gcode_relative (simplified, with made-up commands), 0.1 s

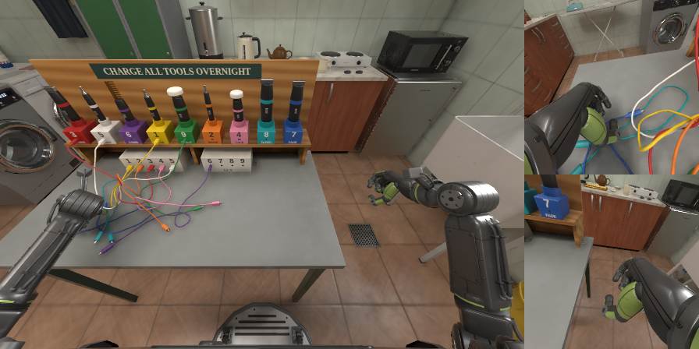R 447 -337 114, 17 42 -89, 96 -28 5, 17, tips 17 25 107, 17 69 107, 6 44 74, -10 40 66, -21 39 60. L 417 577 31, 43 15 -89, 27 -96 -3, 13, tips 17 -27 106, 17 -67 108, 6 -44 74, -10 -40 66, -21 -39 60. Base. Head 0 46. Camera 101 1 557, 70 0 -72, 0 -100 0

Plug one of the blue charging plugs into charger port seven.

T1 G91 G1 X0.0 Y0.0 Z0.0 A0.0 B0.0 C0.0 S17.3
T2 G91 G1 X0.0 Y0.0 Z0.0 A0.0 B0.0 C0.0 S13.4
